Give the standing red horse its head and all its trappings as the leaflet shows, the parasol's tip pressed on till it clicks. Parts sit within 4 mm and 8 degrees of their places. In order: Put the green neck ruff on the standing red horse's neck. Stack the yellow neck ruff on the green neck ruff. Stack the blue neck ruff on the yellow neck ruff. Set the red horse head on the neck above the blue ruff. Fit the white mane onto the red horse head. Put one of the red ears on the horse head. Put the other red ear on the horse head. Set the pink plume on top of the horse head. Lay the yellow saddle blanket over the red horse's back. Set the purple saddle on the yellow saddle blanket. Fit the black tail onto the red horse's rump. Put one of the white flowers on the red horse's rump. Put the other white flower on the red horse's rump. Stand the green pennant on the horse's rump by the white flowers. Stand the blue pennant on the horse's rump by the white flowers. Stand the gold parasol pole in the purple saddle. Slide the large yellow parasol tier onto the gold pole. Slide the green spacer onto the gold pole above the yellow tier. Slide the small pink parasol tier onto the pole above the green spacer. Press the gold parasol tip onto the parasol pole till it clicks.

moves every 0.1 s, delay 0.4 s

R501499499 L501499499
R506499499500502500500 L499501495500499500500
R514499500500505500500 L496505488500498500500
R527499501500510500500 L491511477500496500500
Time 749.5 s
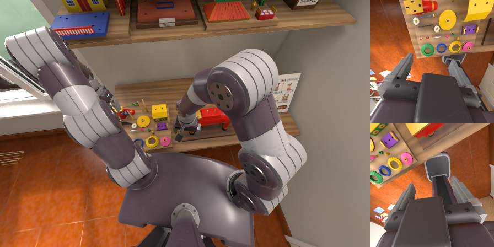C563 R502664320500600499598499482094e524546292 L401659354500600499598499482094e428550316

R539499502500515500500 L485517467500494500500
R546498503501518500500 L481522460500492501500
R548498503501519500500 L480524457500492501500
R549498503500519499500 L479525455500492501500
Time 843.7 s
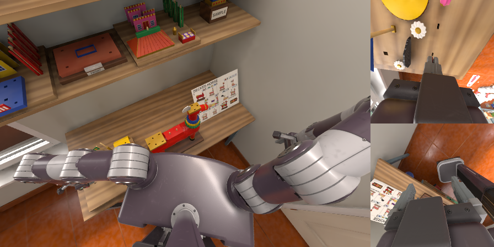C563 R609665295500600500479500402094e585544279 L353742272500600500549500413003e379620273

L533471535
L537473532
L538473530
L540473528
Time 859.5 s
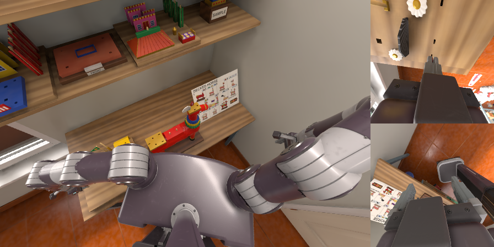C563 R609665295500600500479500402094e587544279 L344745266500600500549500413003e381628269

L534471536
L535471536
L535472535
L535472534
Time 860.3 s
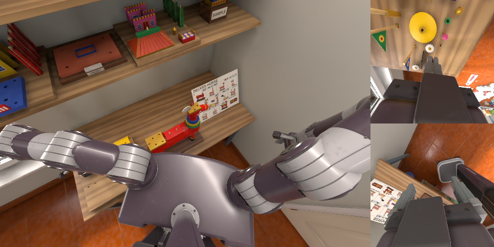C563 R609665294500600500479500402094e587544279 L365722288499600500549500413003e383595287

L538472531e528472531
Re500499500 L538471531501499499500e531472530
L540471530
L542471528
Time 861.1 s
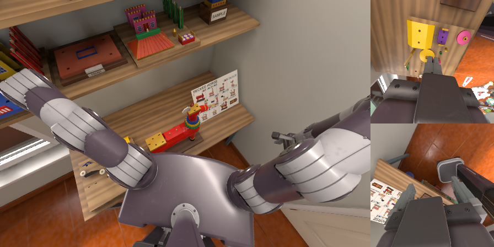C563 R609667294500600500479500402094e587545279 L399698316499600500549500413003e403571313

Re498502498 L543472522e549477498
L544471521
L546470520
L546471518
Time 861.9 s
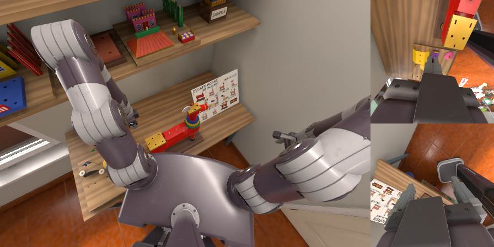C563 R609665294500600500479500402094e586544279 L435672335499600500549501413003e441547319

L547471515
L548471513
L548471512
L548471511
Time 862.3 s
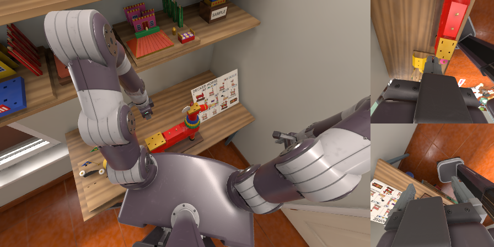C563 R609665294500600500479500402094e585544279 L454660342499600500550501413003e456540312

L549473510
L550476509
L552484509
L553492508500500498500
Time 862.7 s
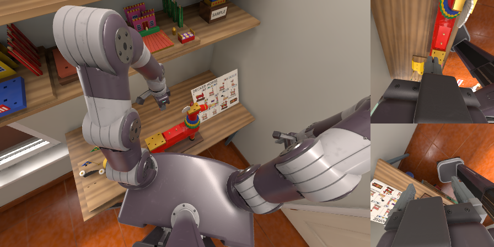C563 R609665294500600500479500402094e585544279 L474648348499600500550501413003e465537306

L548500506
L539507504
L525519503
L513529501
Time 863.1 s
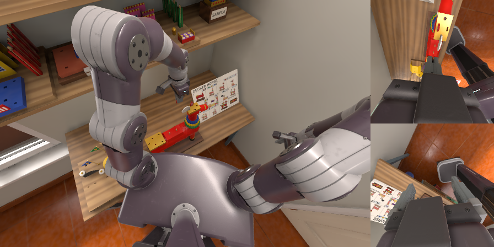C563 R609665294500600500479500402094e585544279 L495639352499600500550501413003e473537304

L504529500
L500523500
L499512500
hold
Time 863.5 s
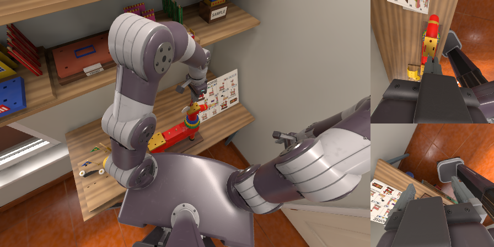C563 R609666294500600500479500402094e585544279 L511643354499600500550500413003e482542309

hold
hold
hold
hold
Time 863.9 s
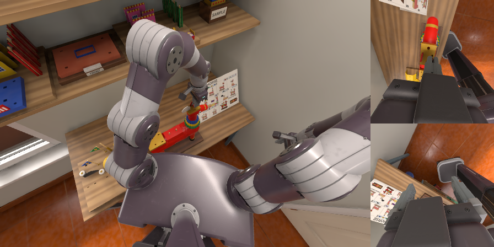C563 R609665294500600500479500402094e585544278 L513653354500600500550500413003e485546313

L497499499
hold
hold
L498499499
hold
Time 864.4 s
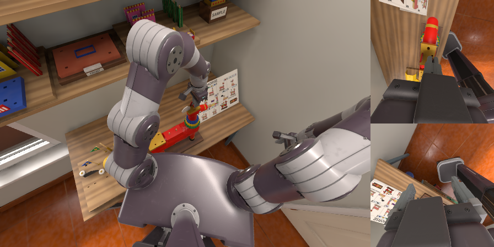C563 R609666294500600500479500402094e585544279 L513653355500600500550500413003e485546313

hold
hold
hold
hold
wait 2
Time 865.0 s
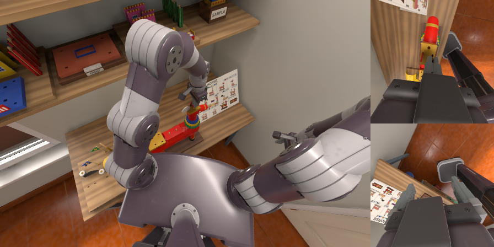C563 R609666294500600500479500402094e585544279 L513653355500600500550500413003e485546313

hold
L499499498
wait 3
L498500499
hold
hold
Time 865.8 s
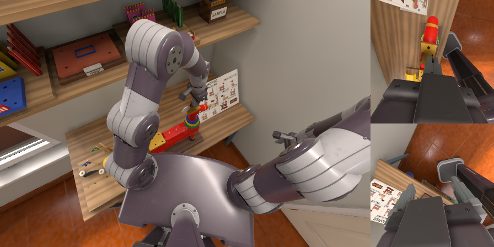C563 R609666294500600500479500402094e585544279 L513652354500600500550500413003e485546313

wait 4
L499500499
L499502499
L500503499
L499504499500499500500
L499504498
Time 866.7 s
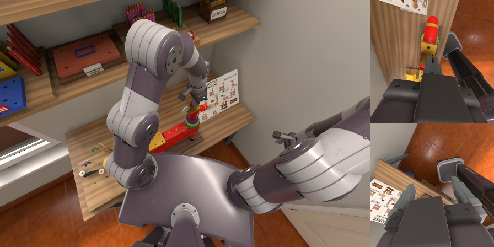C563 R609666294500600500479500402094e585544279 L513653354500600500550500413003e485546313

L499504498
L499504499
L498504500
L498504499
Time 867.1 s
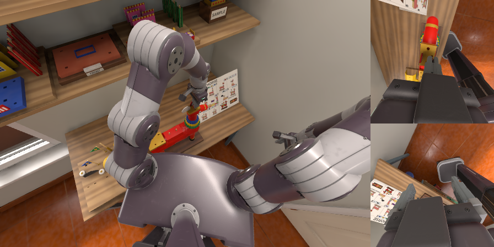C563 R609666294500600500479500402094e585544279 L513654354500600500550500413003e486547314

L499504499
L499504499
L498504499
L498503499
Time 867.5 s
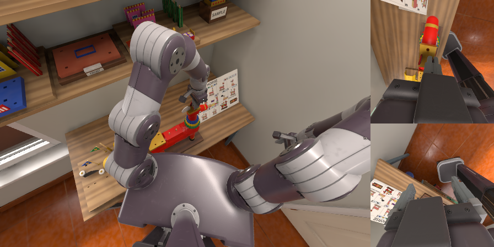C563 R609665294500600500479500402094e585544279 L513656354500600500550500414003e486548315

hold
hold
L499500499500500500510
hold
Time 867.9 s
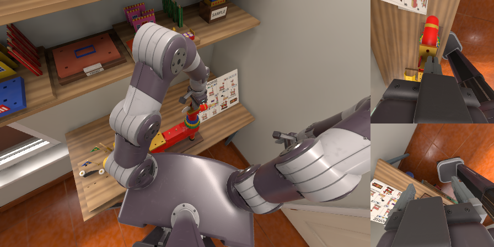C563 R609666294500600500479500402094e585544279 L513658354500600500550500414003e487549316

hold
hold
hold
hold
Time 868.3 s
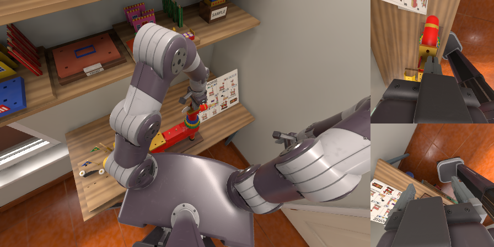C563 R609666294500600500479500402094e585544279 L513659354500600500550500414007e487549316

L498490499
L498480499
L496470498
L491465497500500500519
L478472495
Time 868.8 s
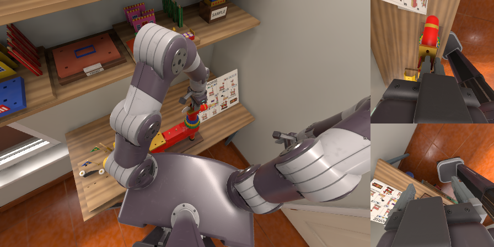C563 R609666294500600500479500402094e585544279 L513659354500600500550500414013e487549316

L465484492
L453495490
L446501488
L444508488
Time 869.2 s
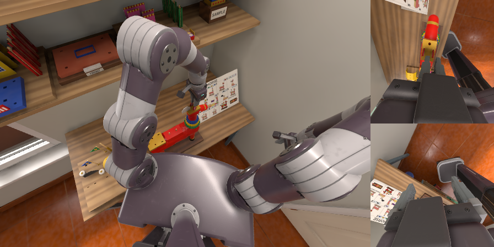C563 R609666294500600500479500402094e585544279 L510646354500600501550500414030e483543310

L446515487
L448522487e483499508
L450527487
L452530487
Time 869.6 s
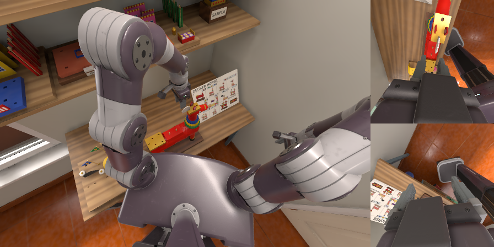C563 R609665294500600500479500402094e585544279 L491644350501600500550500414032e473538305

L452531487
L452530487
L451530487501500502500
L452530486
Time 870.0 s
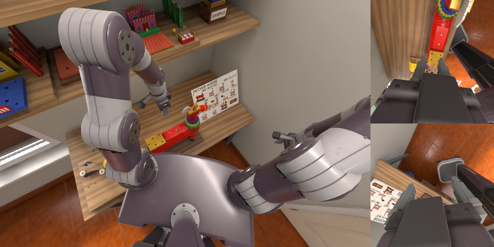C563 R609666294500600500479500402094e586545279 L473654346501600500550499414032e465538308

L452530486
L452530486
L452530485
L452531483500500501500
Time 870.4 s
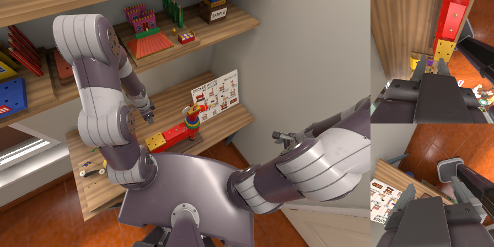C563 R609666294500600500479500402094e586545279 L451668340501600500550500414032e454544316

L454531482
L454531481
L454529481
L454528481
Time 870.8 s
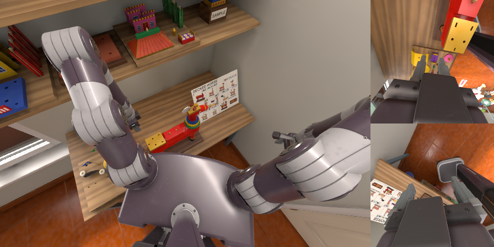C563 R609666294500600500479500402094e586545279 L431681334500600500550500414032e438553322

L454528480500500501500
L455529479
L457528477
L458529474
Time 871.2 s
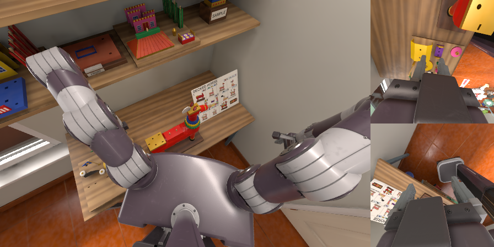C563 R609666294500600500479500402094e587545279 L413694326501600500550500414032e418566323

L459529471
L463529468
L468529464
L476529460
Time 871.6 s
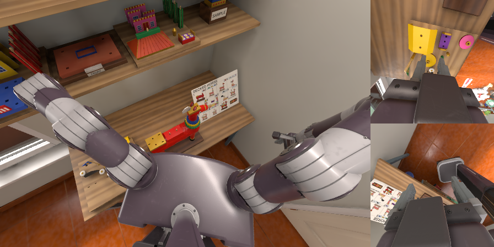C563 R609666294500600500479500402094e587545279 L395707317501600500550500414032e402579315

L485529458
L494527462
L501525468
L502521481
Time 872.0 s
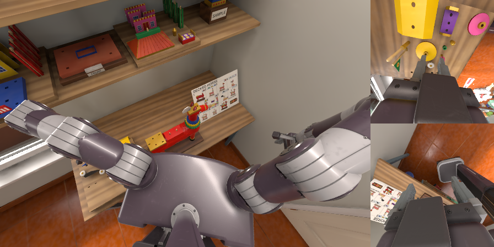C563 R609666294500600500479500402094e587545279 L382720303501600500550500414032e389592302

L501518492
L500511498
hold
L500500500
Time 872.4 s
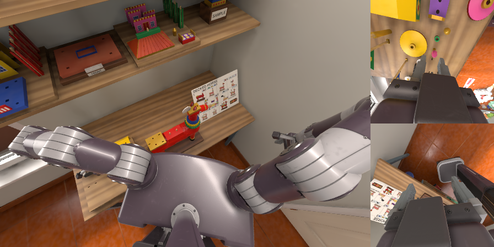C563 R609666295500600500479500402094e587545280 L380732289501600501551500414032e386604288

hold
hold
hold
L501500501
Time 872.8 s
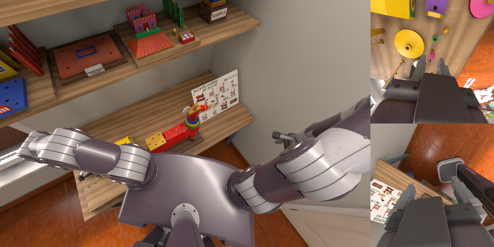C563 R609666294500600500479500402094e587545279 L380736287500600500550500414032e388609286

L502500501
hold
hold
hold
L501499500
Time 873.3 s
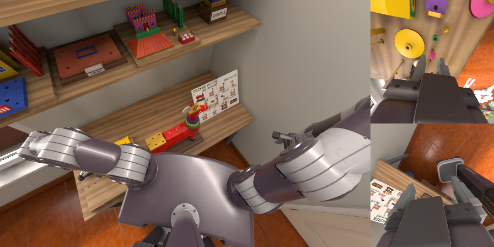C563 R609666294500600500479500402094e587545279 L380736288500600500550500414032e388609286

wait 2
L500504499
L500510498
L500518498
L500523498
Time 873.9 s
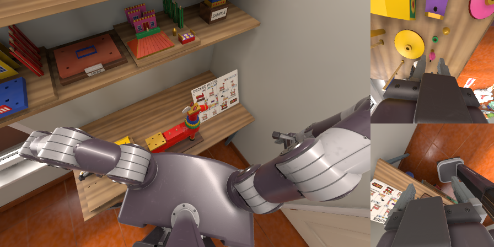C563 R609666294500600500479500402094e587545279 L381736288500600500550500414032e388609286

L500523499
L500520500
L500515500
L500509500
